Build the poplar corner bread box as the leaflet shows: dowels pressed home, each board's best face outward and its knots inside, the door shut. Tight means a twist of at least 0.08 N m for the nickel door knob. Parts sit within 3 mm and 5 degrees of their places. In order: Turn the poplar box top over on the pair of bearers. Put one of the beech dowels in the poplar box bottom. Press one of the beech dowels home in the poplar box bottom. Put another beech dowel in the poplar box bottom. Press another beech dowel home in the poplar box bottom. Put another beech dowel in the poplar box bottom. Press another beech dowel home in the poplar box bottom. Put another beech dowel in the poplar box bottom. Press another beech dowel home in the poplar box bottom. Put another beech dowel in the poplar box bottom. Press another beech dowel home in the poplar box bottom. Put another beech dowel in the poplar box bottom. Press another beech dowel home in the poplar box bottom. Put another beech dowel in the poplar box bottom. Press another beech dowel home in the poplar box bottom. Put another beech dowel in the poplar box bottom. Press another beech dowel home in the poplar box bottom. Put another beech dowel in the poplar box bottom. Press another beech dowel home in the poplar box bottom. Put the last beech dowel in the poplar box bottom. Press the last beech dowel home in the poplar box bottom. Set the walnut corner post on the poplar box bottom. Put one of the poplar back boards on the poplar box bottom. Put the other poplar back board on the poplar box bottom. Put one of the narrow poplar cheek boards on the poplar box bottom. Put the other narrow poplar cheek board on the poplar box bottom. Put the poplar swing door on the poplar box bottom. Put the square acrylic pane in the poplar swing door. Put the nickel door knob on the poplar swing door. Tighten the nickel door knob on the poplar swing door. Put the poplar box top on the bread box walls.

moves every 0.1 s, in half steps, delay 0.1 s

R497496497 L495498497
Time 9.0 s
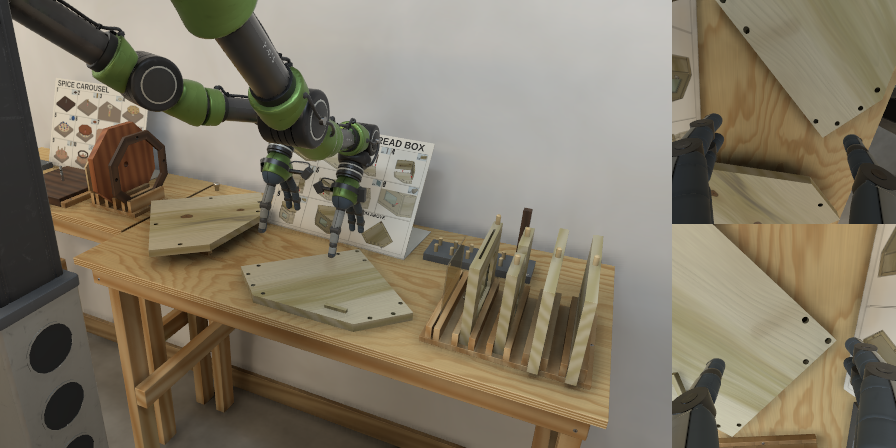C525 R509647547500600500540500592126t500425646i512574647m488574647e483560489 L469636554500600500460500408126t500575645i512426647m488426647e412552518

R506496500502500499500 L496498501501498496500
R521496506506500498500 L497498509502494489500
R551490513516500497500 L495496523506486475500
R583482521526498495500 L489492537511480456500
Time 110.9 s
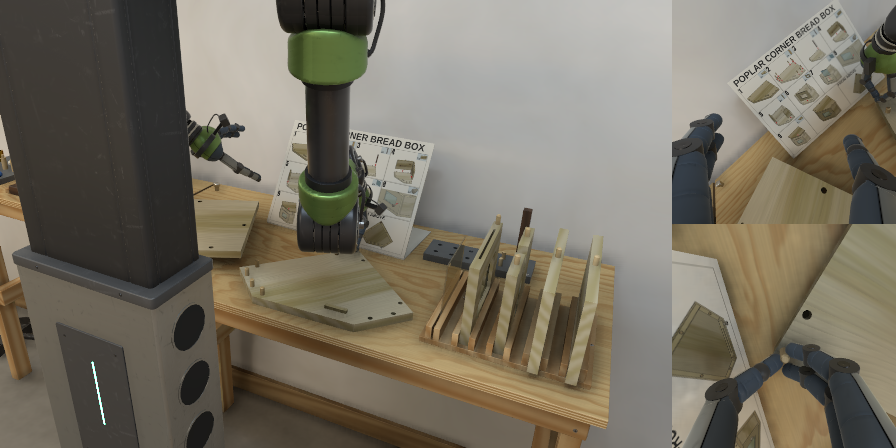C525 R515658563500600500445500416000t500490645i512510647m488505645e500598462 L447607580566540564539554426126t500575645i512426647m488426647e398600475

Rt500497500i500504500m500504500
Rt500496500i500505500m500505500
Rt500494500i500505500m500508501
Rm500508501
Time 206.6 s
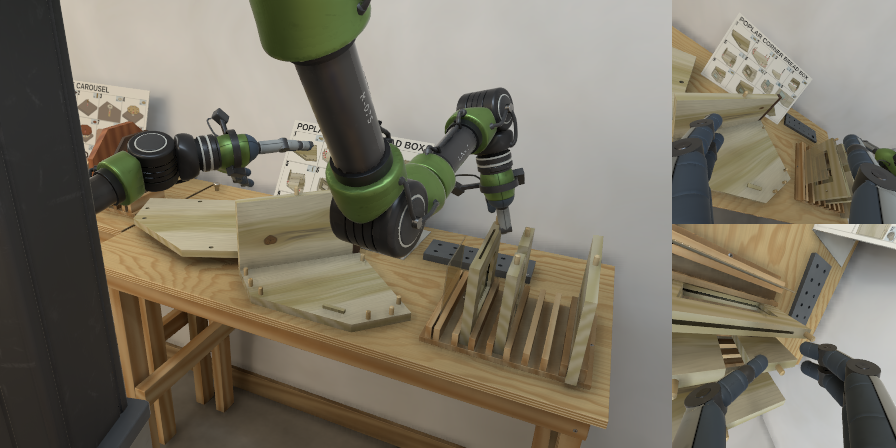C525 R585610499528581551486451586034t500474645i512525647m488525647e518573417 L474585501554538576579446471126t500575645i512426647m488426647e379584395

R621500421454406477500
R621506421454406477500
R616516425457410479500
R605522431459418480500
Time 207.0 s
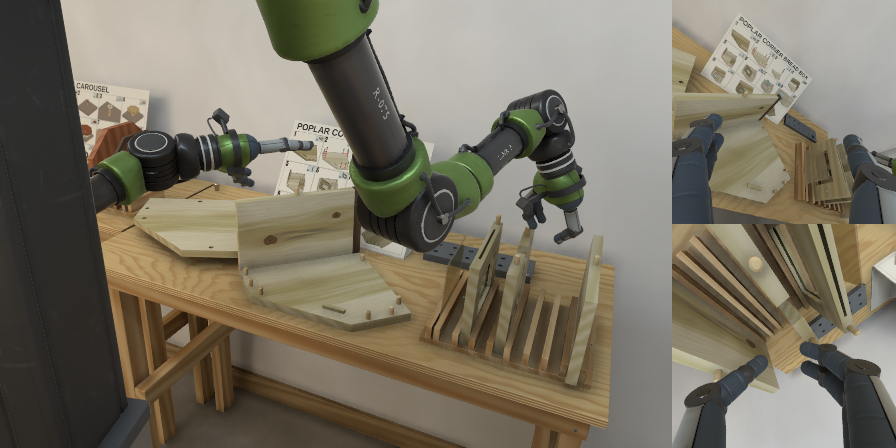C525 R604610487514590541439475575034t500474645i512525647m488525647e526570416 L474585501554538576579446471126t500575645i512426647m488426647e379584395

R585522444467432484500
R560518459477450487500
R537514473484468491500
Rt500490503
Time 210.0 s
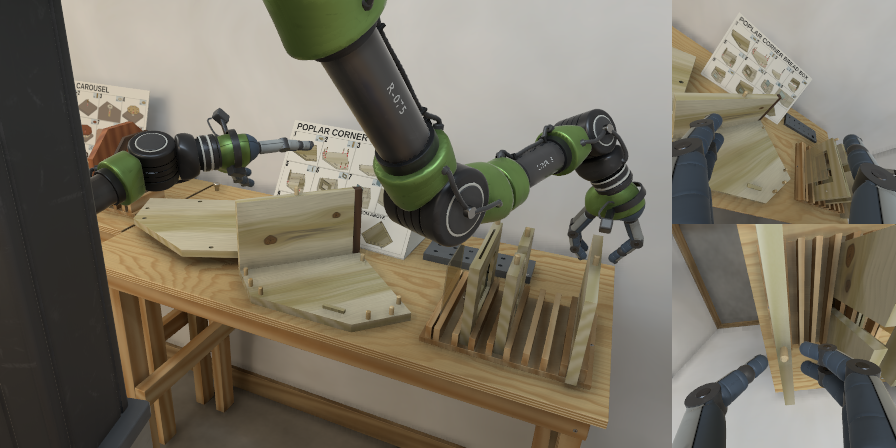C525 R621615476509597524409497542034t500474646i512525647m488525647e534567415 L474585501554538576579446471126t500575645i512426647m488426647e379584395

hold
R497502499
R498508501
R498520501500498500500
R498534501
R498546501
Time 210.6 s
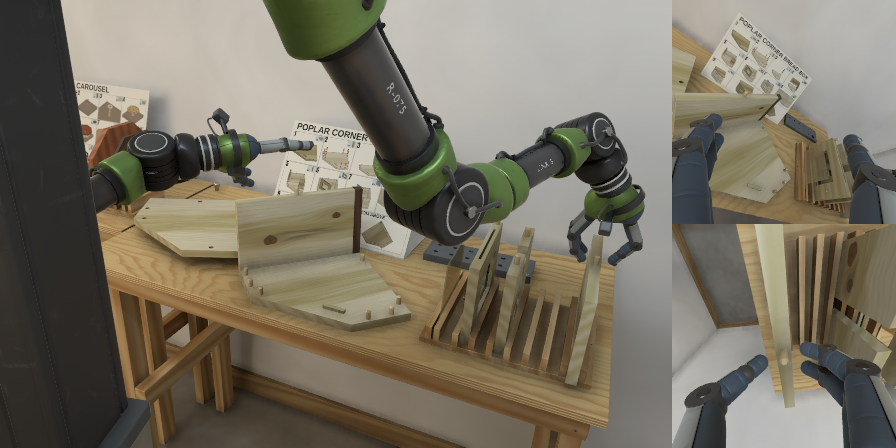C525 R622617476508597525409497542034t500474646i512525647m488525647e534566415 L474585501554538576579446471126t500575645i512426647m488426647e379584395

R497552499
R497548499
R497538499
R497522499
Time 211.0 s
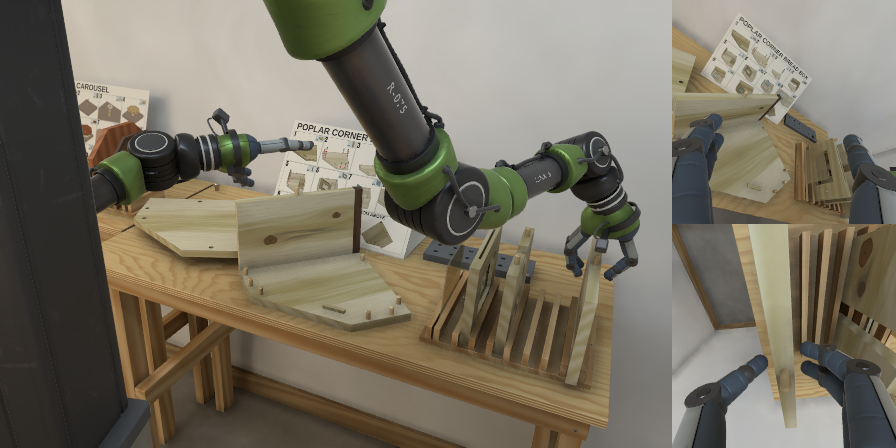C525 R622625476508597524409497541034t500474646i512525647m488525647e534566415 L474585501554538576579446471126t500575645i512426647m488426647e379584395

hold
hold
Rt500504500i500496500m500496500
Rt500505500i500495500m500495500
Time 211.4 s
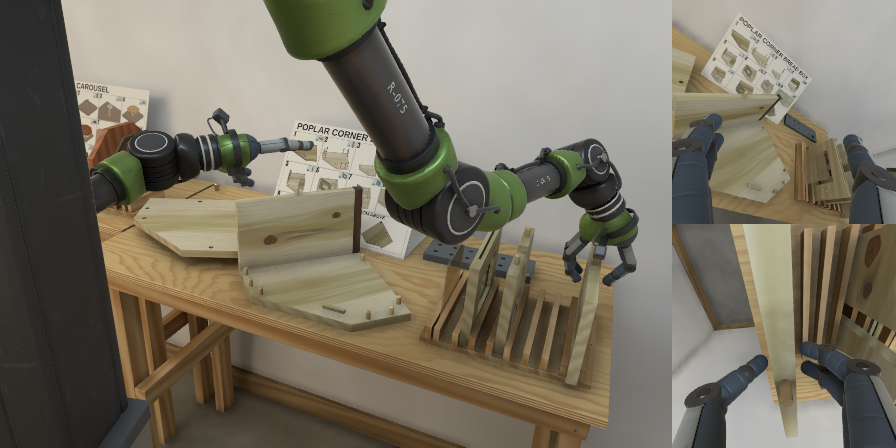C525 R622627476508597525409497541034t500474646i512525647m488525647e534566415 L474585501554538576579446471126t500575645i512426647m488426647e379584395

Rt500505500i500495500m500495500
Rt500505500i500495500m500495500
Rt500505500i500495500m500495500
Rt500505500i500495500m500495500
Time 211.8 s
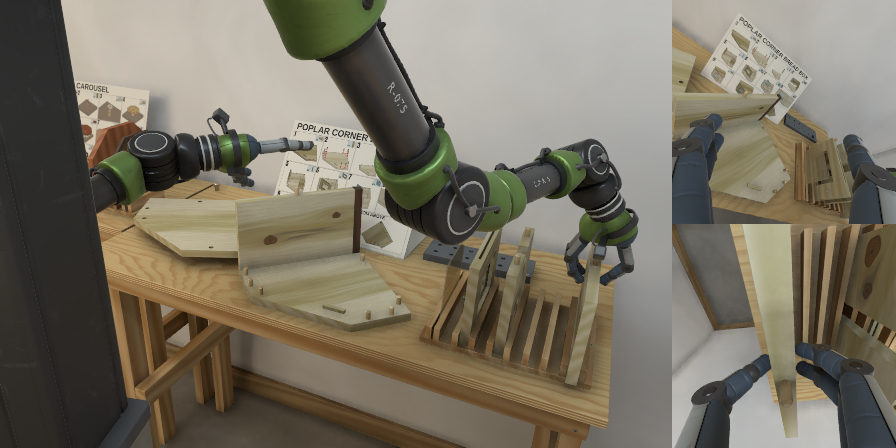C525 R622627476508597525409497541022t500480646i512519647m488519647e534566415 L474585501554538576579446471126t500575645i512426647m488426647e379584395

Rt500505500i500495500m500495500
Rt500501500i500495500m500495500
Rt500503499i500497499m500498499
Rt500510496i500493497m500494497
Rt500516493i500490496m500490496
Rt500517492i500488495m500488495
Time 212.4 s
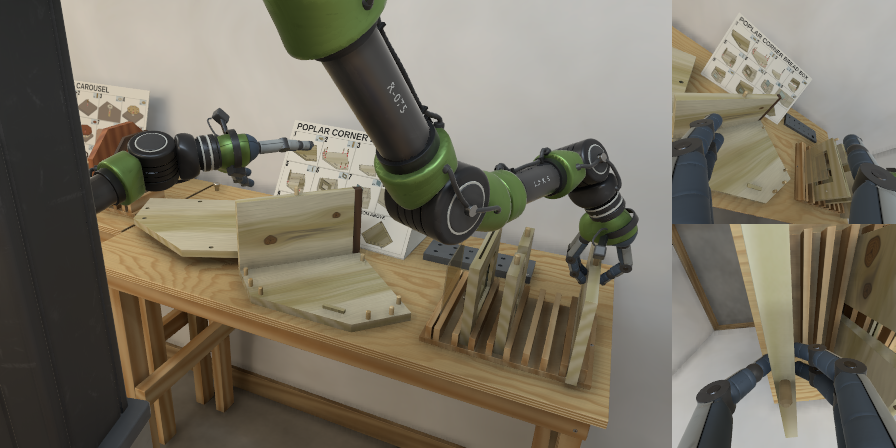C525 R622627476508597524409497541014t500484645i512515647m488515646e534566415 L474585501554538576579446471126t500575645i512426647m488426647e379584395

Rt500516493
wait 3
R497488497
R497476499
R497452499501500497500
R494428502
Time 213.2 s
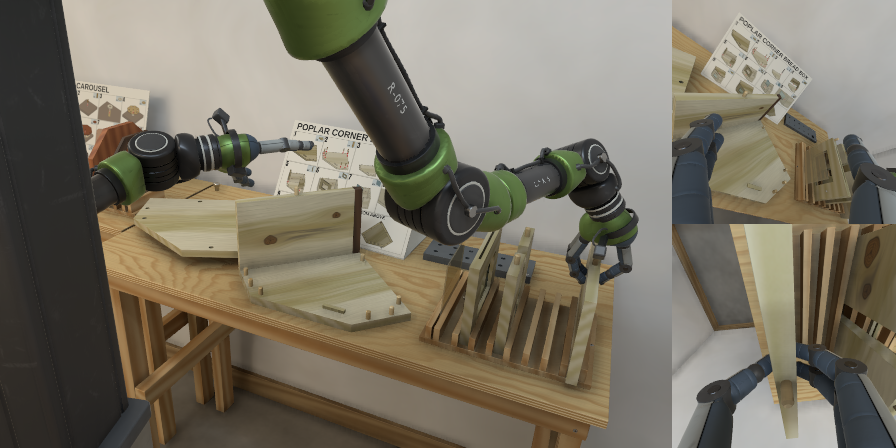C525 R622627476508597524409497541013t500485645i512515647m488515646e534566415 L474585501554538576579446471126t500575645i512426647m488426647e379584395

R485408507501498497500
R474390517501496497500
R461380528501492497500
R450374538501490496500
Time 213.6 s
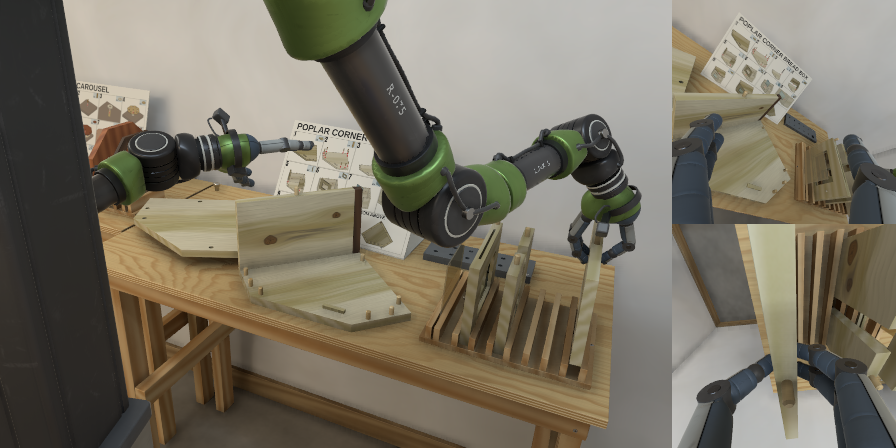C525 R620613478509596525408498540013t500485645i512515647m488515646e532567415 L474585501554538576579446471126t500575645i512426647m488426647e379584394

R439374546500488494500
R434374550502486493500
R425378553502486493500
R417384553502484493500
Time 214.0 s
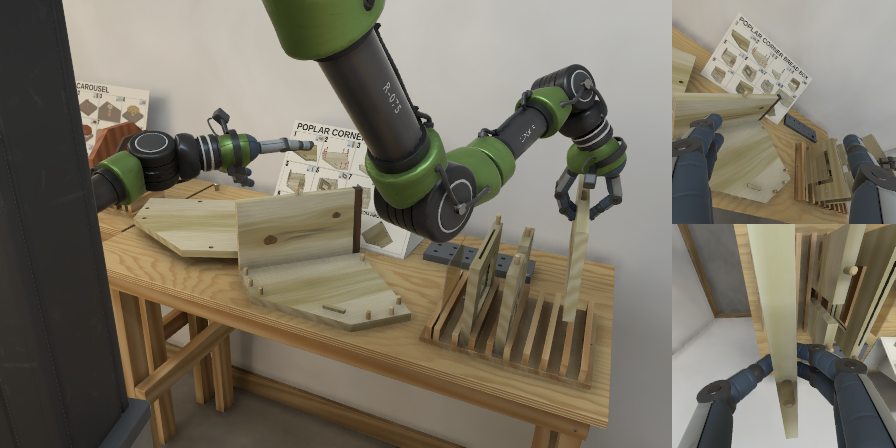C525 R612596484511596526406501535013t500485645i512515647m488515646e530567418 L474585501554538576579446471126t500575645i512426647m488426647e379584394

R407398555501482496500
R396416556499482498500
R384440558497480503500
R376464559496480506500
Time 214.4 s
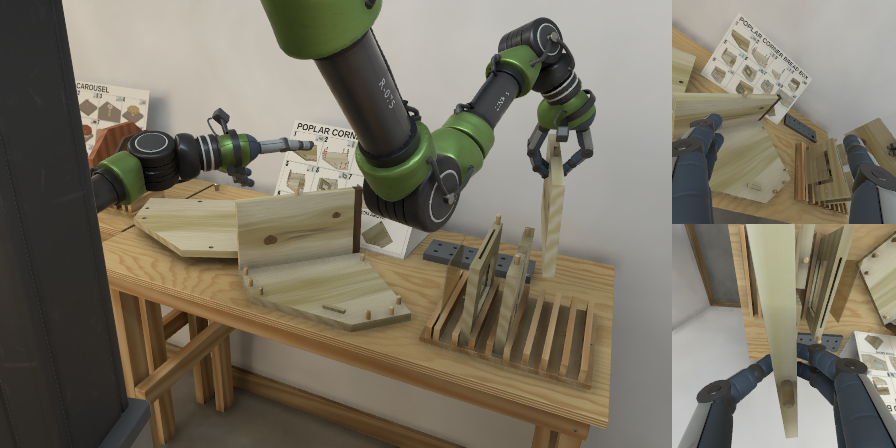C525 R599580494511596527404504526013t500485645i512515647m488515646e527566423 L474585501554538576579446471126t500575645i512426647m488426647e379584394

R370488559494478508500
R369510557495476510500
R369528555495476510500
R370542552497474509500
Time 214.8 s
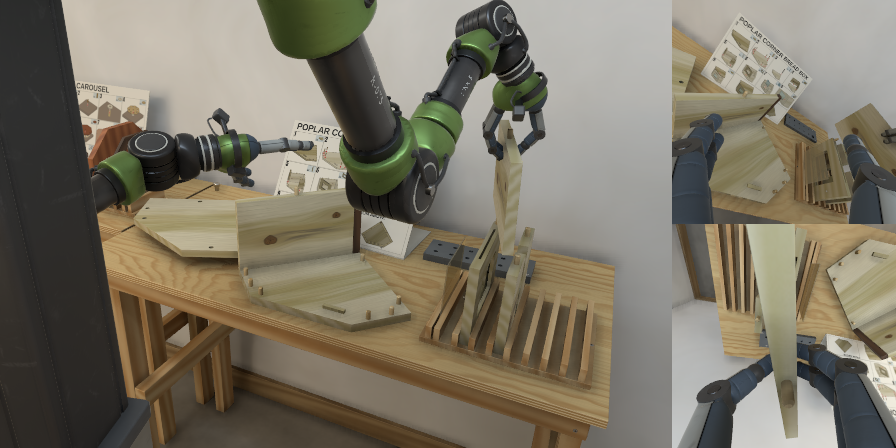C525 R580577503505597526401501515013t500485645i512515647m488515646e520566428 L474585501554538576579446471126t500575645i512426647m488426647e379584394

R373554549499472509500t500515494i500487494
R377564548500470506500
R382574544501468504500
R386580543503466501500
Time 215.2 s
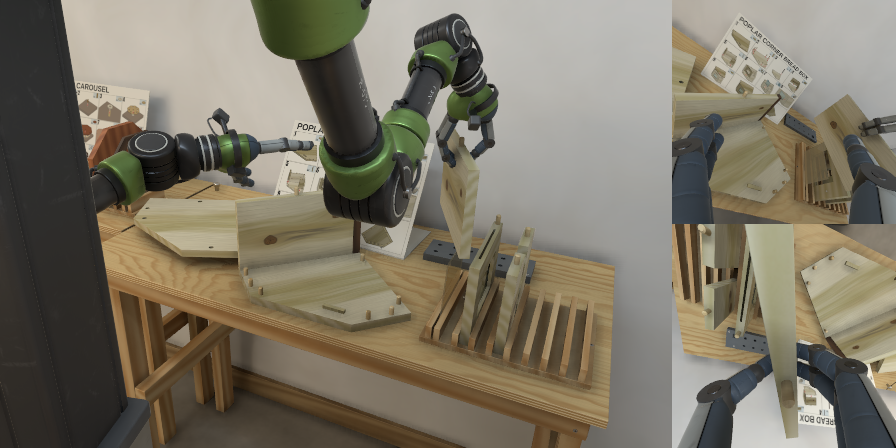C525 R560585512497597524400496501013t500485645i512515646m488515646e512568428 L474585501554538576579446471126t500575645i512426647m488426647e379584394

R389588541504464501500
R394592538504464499500
R403594533504464499500
R415588529503466497500
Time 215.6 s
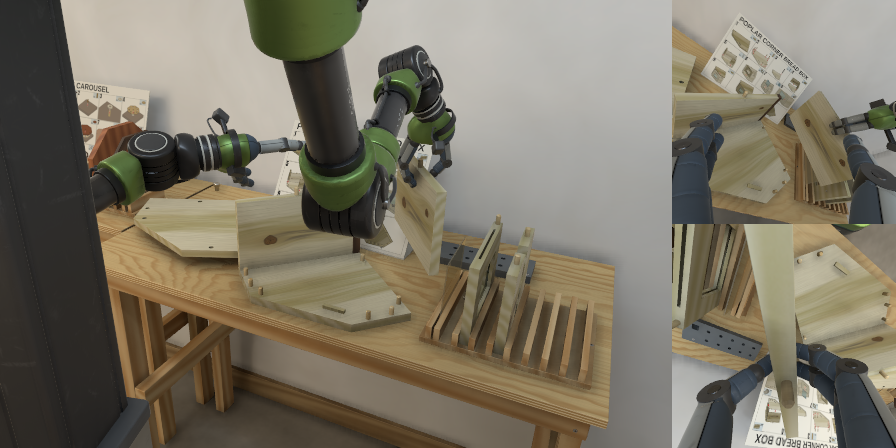C525 R543599519492597524402496482013t500485645i512515646m488515646e505572424 L474585501554538576579446471126t500575645i512426647m488426647e379584394

R433580520503474497500
R452566514504480499500
R472550505
R486532503
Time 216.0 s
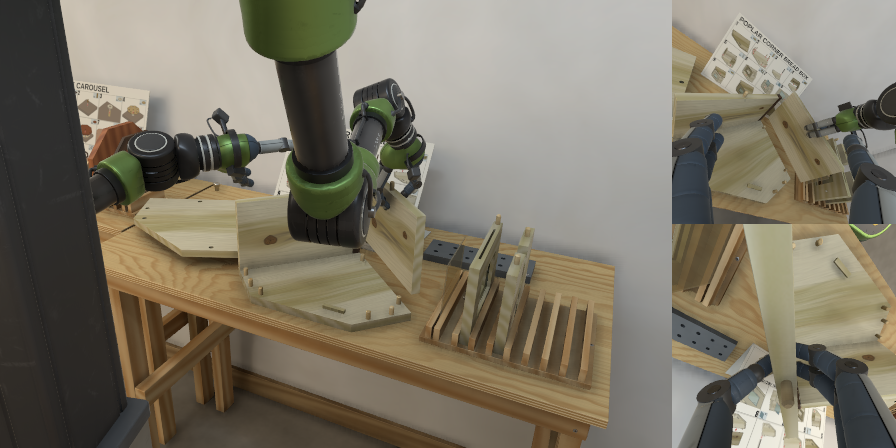C525 R531613524489597524406498466013t500485645i512515646m488515646e501574422 L474585501554538576579446471126t500575645i512426647m488426647e379584394

R496516499
hold
hold
hold
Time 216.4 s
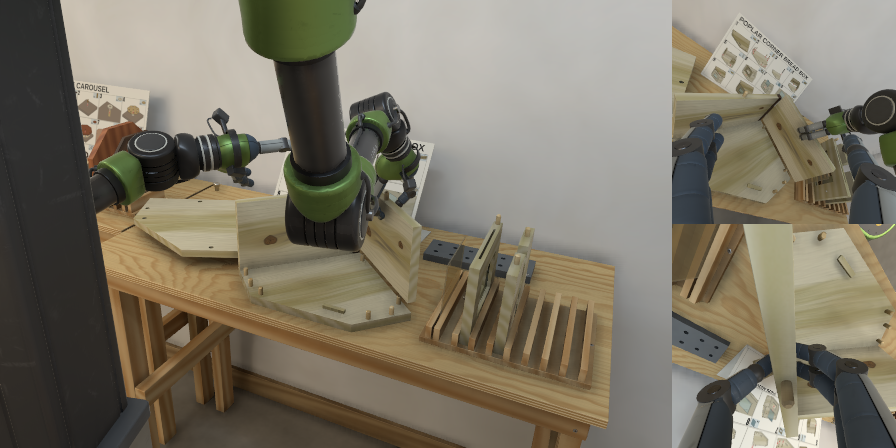C525 R530618524488596524407498464013t500485645i512515646m488515646e500575421 L474585501554538576579446471126t500575645i512426647m488426647e379584394

hold
hold
hold
R497496499
R498498501
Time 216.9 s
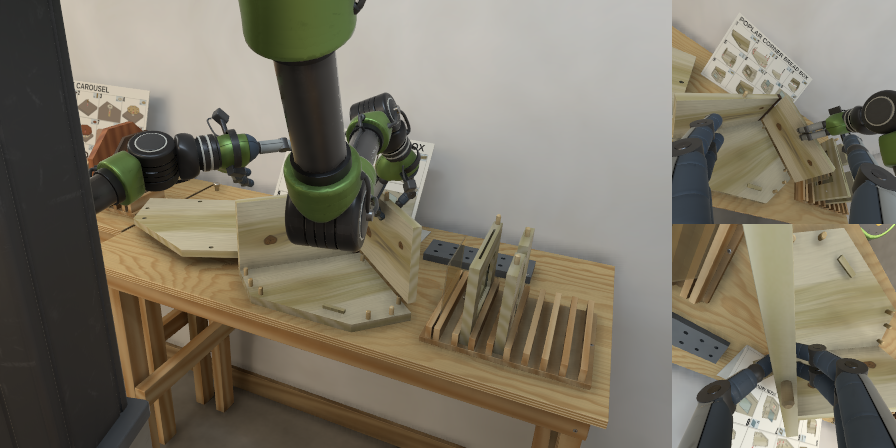C525 R530618524488596524407498464013t500485645i512515646m488515646e500575421 L474585501554538576579446471126t500575645i512426647m488426647e379584395

R497502505501500502500
R497506509
R497506509499500504500
R498506507
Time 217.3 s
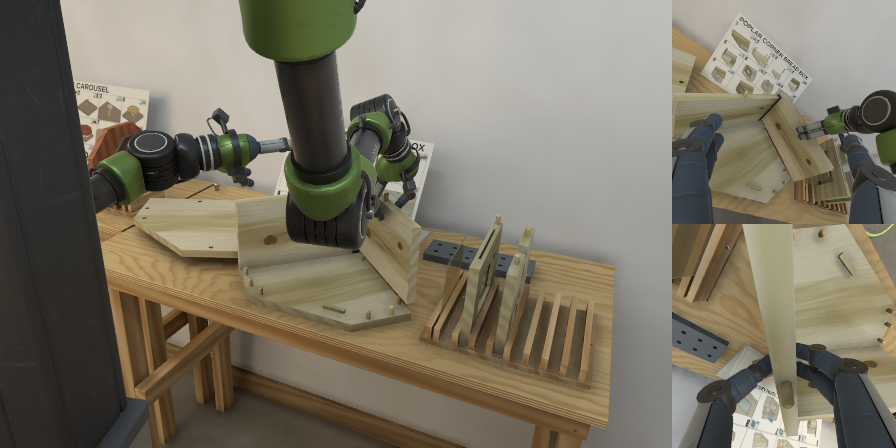C525 R529619525488596524407497464013t500485645i512515646m488515646e500574421 L474585501554538576579446471126t500575645i512426647m488426647e379584395

hold
hold
R497496499
hold
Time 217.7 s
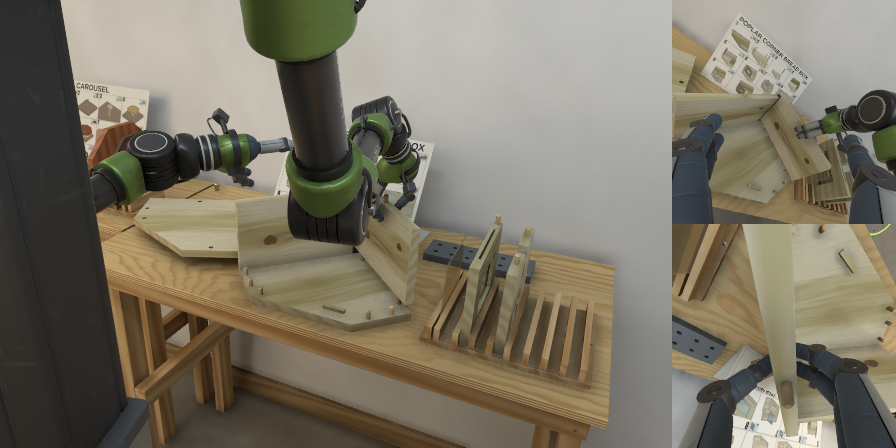C525 R529620526486596524407495464013t500485645i512515646m488515646e501573423 L474585501554538576579446471126t500575645i512426647m488426647e379584395

hold
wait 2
R499496498
R499498498
R499500498
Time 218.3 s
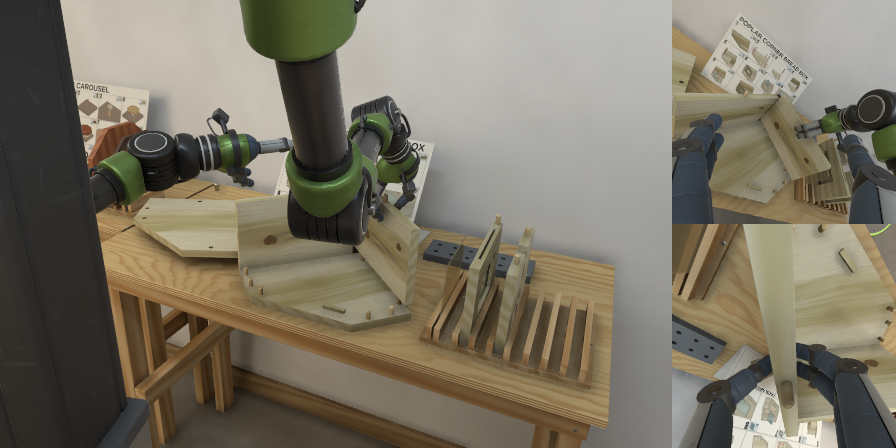C525 R529620527486596524407496464013t500485645i512515646m488515646e501573423 L474585501554538576579446471126t500575645i512426647m488426647e379584394

R497504499500498500500
R497506499
R497510499
R497516499
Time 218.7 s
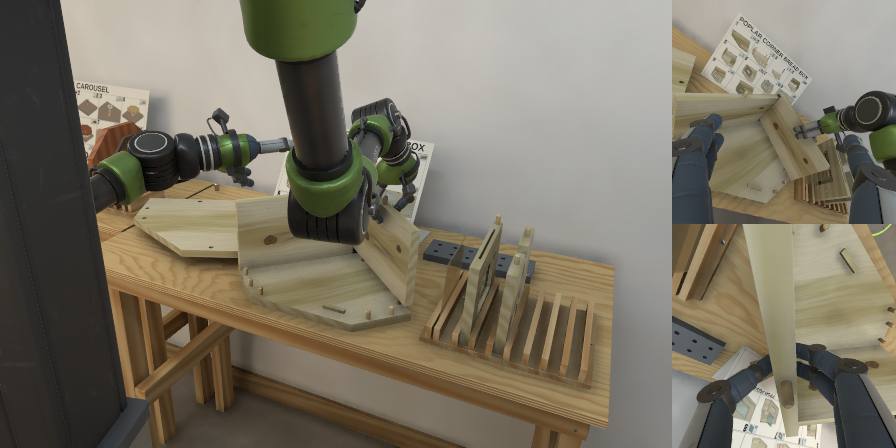C525 R529621527486596523407495463013t500485645i512515646m488515646e501573423 L474585501554538576579446471126t500575645i512426647m488426647e379584394

R497522497
R497522497
R499516496
R499508498
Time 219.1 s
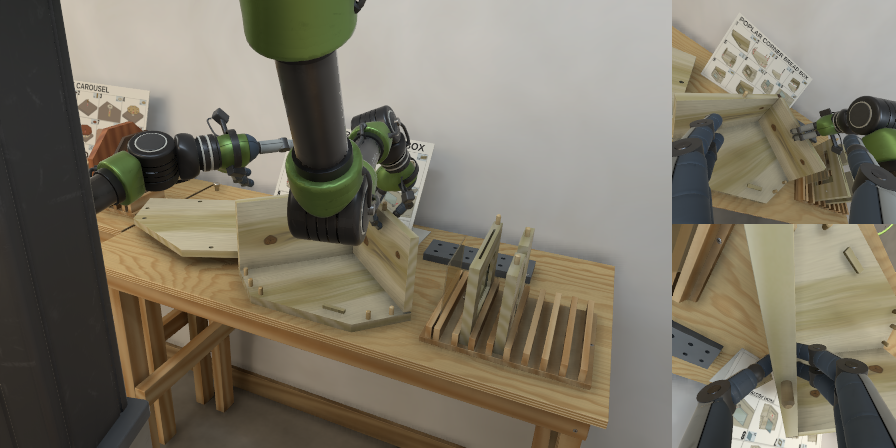C525 R529625527486596523407495463013t500485645i512515646m488515646e501573423 L474585501554538576579446471126t500575645i512426647m488426647e379584394

hold
hold
hold
Rt500514494i500487495m500487495
hold
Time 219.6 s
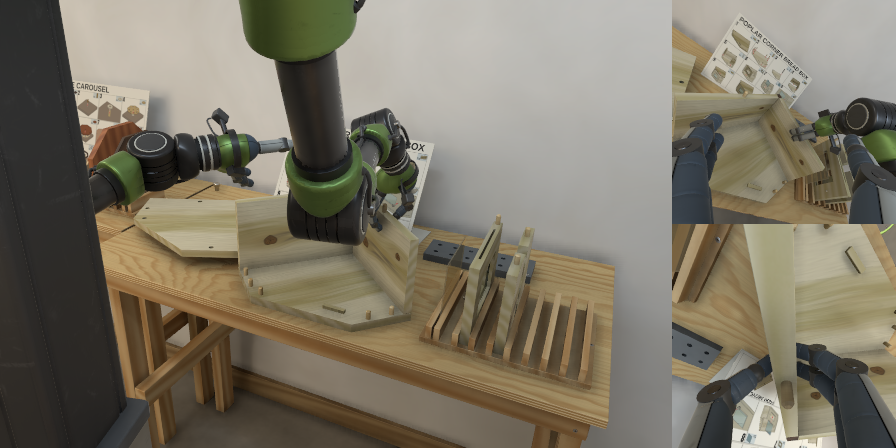C525 R529626527486596523407495463013t500485645i512515646m488515646e501573423 L473585501554538576579446471126t500575645i512426647m488426647e379584395

hold
R499502496t500507498i500493498m500493498
Rt500500501i500499500m500499500
Rt500498500i500501500m500502500
Rt500498500i500503500m500503500
Rt500497499i500504500m500504500
Rt500492500i500508500m500508500
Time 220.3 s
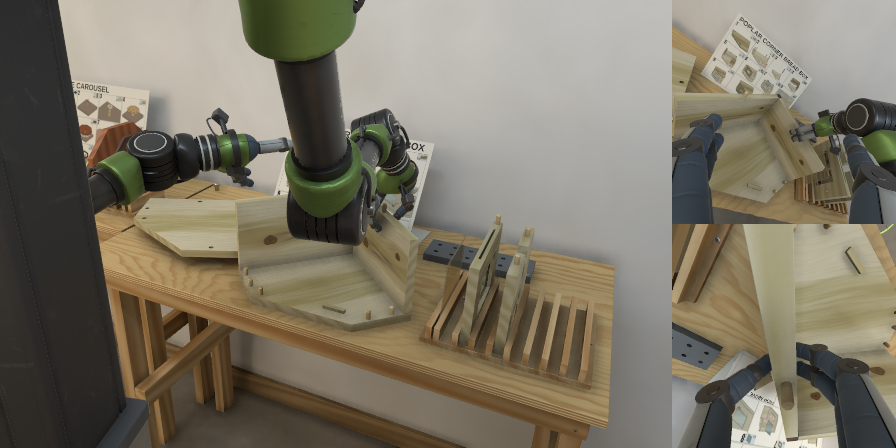C525 R529626527486596523407495463018t500482645i512517646m488517646e501573423 L473585501554537576579446471126t500575645i512426647m488426647e379584395

hold
Rt500494500
hold
hold
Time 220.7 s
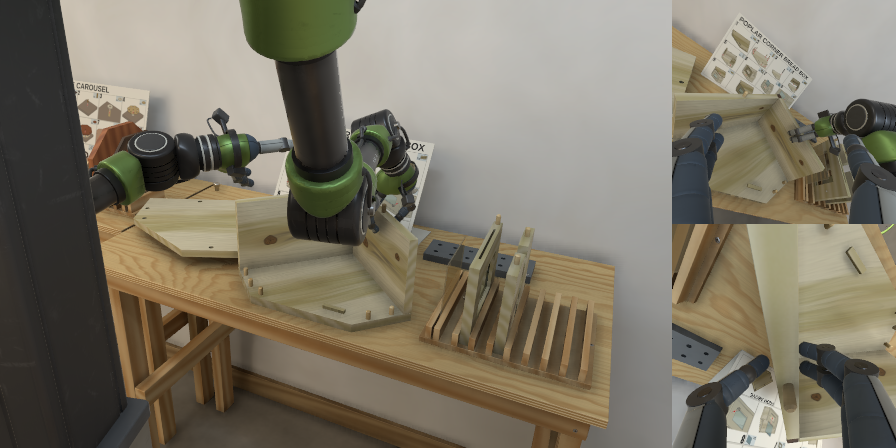C525 R529626527486596523407495463033t500474645i512525646m488525647e501573423 L474585501554538576579446471126t500575645i512426647m488426647e379584395

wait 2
R499488498
R499468498
R499446498501502502500
R501428497501504502500
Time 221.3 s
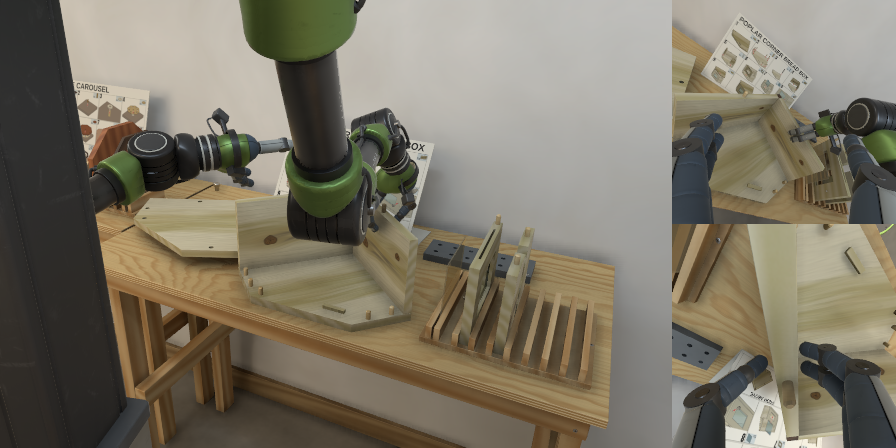C525 R529625527486596523407495463034t500474645i512525647m488525647e501573423 L474585501554538576579446471126t500575645i512426647m488426647e379584395

R508422493503514508500
R518428490503528516500
R532442483503546527500
R544460479504564537500
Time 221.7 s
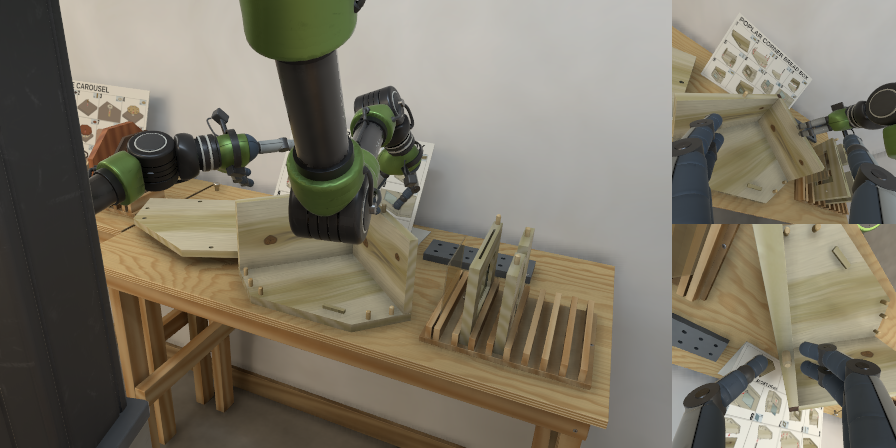C525 R530614526484595525405493469034t500474645i512525647m488525647e502573423 L473585501554537576579446471126t500575645i512426647m488426647e379584395

R557474475504576543500
R563484473506584549500
R567490473506590549500
R567492473506592549500
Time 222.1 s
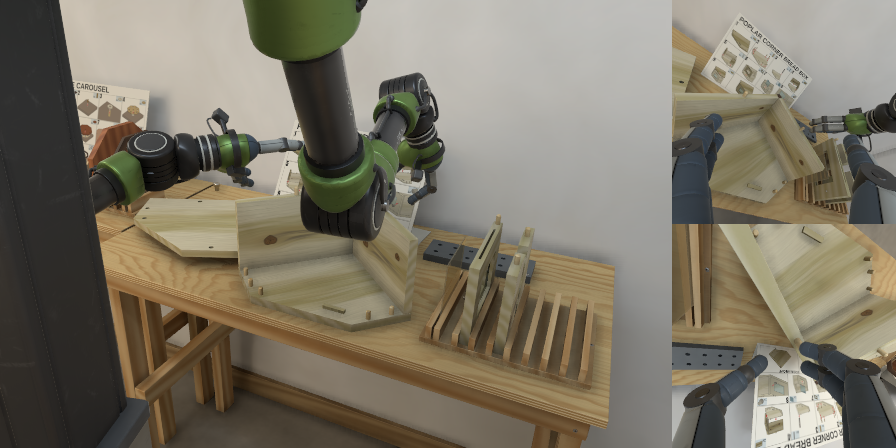C525 R538609523475590536404472505034t500474645i512525647m488525647e506572424 L474585501554538576579446471126t500575645i512426647m488426647e379584395

R567496473504592549500
R569496473504592549500
R569498473503592547500
R569498473503592547500
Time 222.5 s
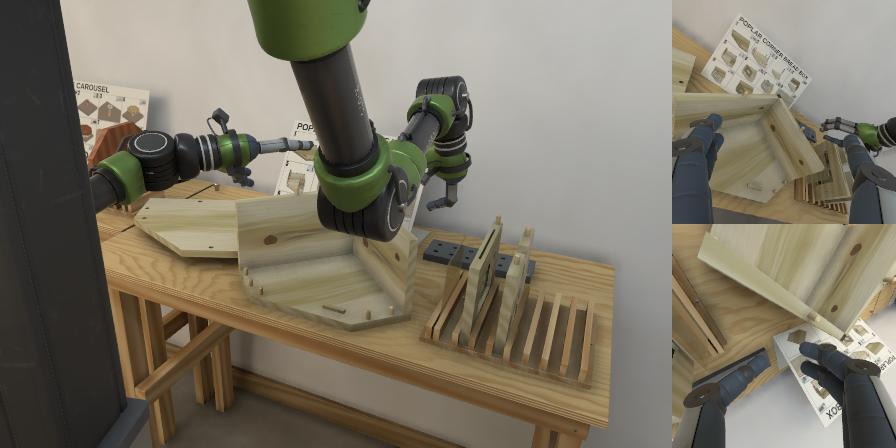C525 R548608520474582552429448547034t500474645i512525647m488525647e512571423 L474585501554538576579446471126t500575645i512426647m488426647e379584395

R567498473501592548500
R567498473501592548500
R567498473501592548500
R567498473501592548500
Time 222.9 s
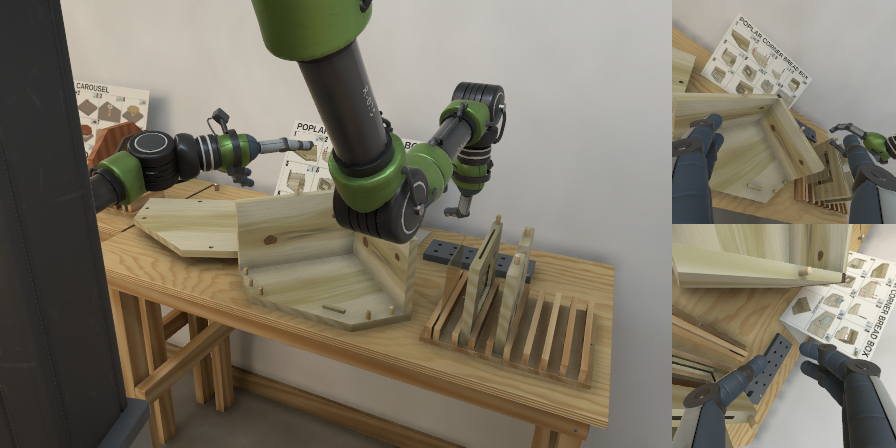C525 R559608516483575564475434570034t500474645i512525647m488525647e518570421 L474585501554538576579446471126t500575645i512426647m488426647e379584395

R568498475500592549500
R568498475500592549500
R568498475500592549500
R568498475498592549500
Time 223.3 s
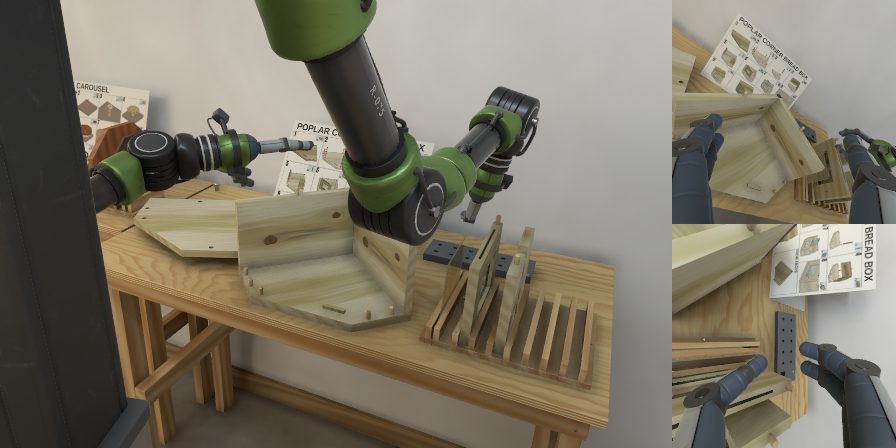C525 R571608513498572570529434569034t500474645i512525647m488525647e523569419 L474585501554538576579446471126t500575645i512426647m488426647e379584395

R566498476498592549500
R566498476498592549500
R562502477498592549500
R560504478496592552500
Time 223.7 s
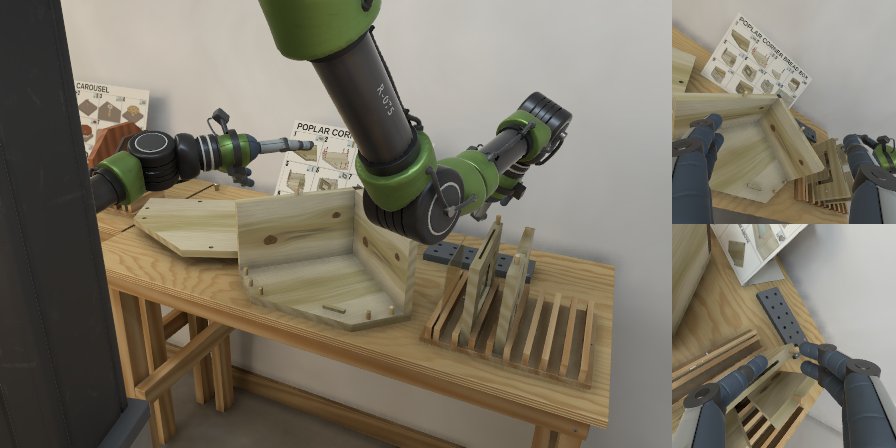C525 R583608509515574566578451538034t500474645i512525647m488525647e529568417 L474585501554538576579446471126t500575645i512426647m488426647e379584395

R559510480496592552500
R553514482496590552500
R548518486498586549500
R539522489499578547500
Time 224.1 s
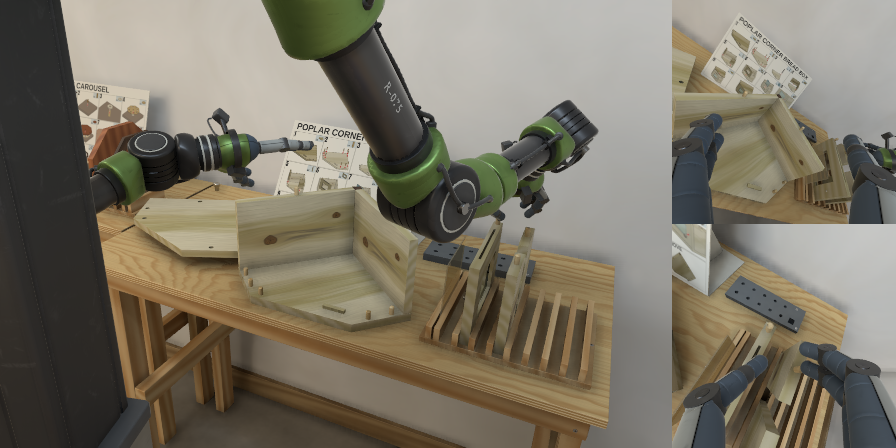C525 R592610506522580556596473500034t500474645i512525647m488525647e532566417 L474585501554538576579446471126t500575645i512426647m488426647e379584395

R528522490498566539500
R519516494499548530500
R511510496500530519500
hold
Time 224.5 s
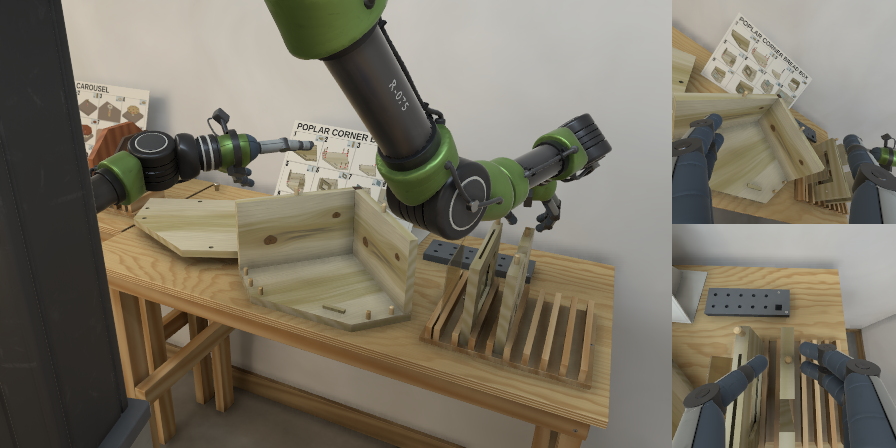C525 R598614504523586546592496462034t500474645i512525647m488525647e535565416 L474585501554538576579446471126t500575645i512426647m488426647e379584395

hold
hold
hold
hold
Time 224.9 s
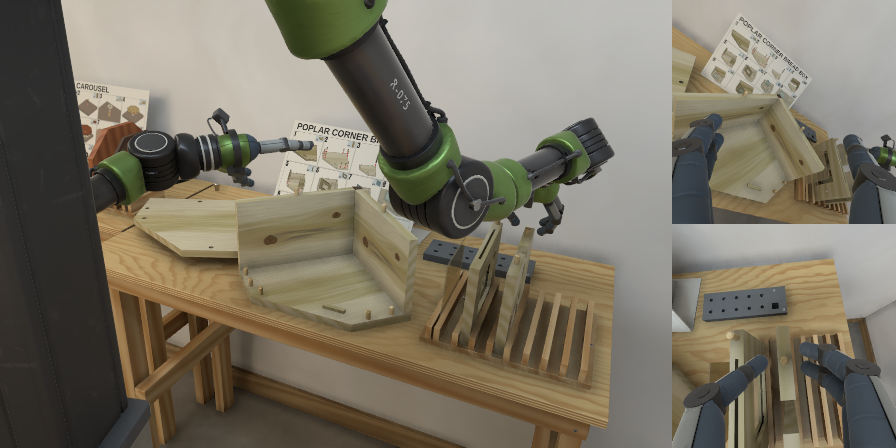C525 R599614504522586545591499458034t500474645i512525647m488525647e535565416 L474585501554538576579446471126t500575645i512426647m488426647e379584395

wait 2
R497502497
R497508497500502500500
R497522497
R497536499
R497550499
